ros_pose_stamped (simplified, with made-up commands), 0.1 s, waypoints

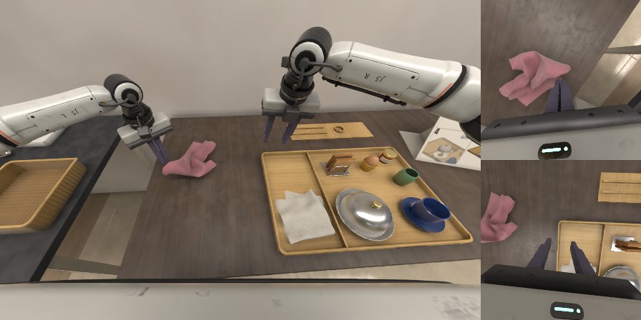R 520 -112 1000, 17 6 -98, -4 -100 -6, 50. L 502 271 909, 0 0 -100, -65 76 0, 3. Base. Head 0 52. Camera 145 0 1361, 62 0 -78, 0 -100 0
right_pose: {position: {x: 0.5202, y: -0.1117, z: 0.9997}, orientation: {x: -0.996, y: 0.022, z: -0.082, w: 0.030}}
right_gripper: {position: 0.0499}
left_pose: {position: {x: 0.5024, y: 0.2711, z: 0.9094}, orientation: {x: 0.345, y: -0.939, z: -0.001, w: 0.000}}
left_gripper: {position: 0.0028}
base: {forward: 0.0000, left: 0.0000, turn_left: 0.000}
head: {pan: 0.000, tilt: 0.902}

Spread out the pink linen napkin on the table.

right_pose: {position: {x: 0.5198, y: -0.1118, z: 0.9998}, orientation: {x: -0.996, y: 0.026, z: -0.083, w: 0.029}}
left_pose: {position: {x: 0.4771, y: 0.2671, z: 0.9112}, orientation: {x: 0.391, y: -0.920, z: -0.004, w: 0.008}}
left_gripper: {position: 0.0057}
head: {pan: 0.003, tilt: 0.901}
